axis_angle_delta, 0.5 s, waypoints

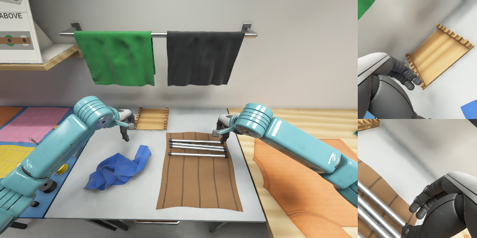R 524 -169 848, -1 1 -100, 100 -1 -1, 22, tips 15 29 124, 21 66 125, 4 66 126. L 550 204 852, 0 0 -100, -100 0 0, 65, tips 15 -7 124, 21 -86 126, 4 -88 125. Base. Head 0 45. Camera 180 0 1290, 71 0 -71, 0 -100 0

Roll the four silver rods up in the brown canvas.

right position: 1.4 -0.4 -0.4; gripper: 0.5; thumb: 0.0 0.6 -0.1; index: 0.0 -0.4 -0.1; middle: 0.0 -0.3 0.0
left position: 1.1 -3.4 -0.1; gripper: 2.4; thumb: 0.0 -2.0 0.0; index: 0.0 2.4 0.0; middle: 0.0 2.3 0.0
base: 0.0 0.0 0.0
head: 0.1 0.0
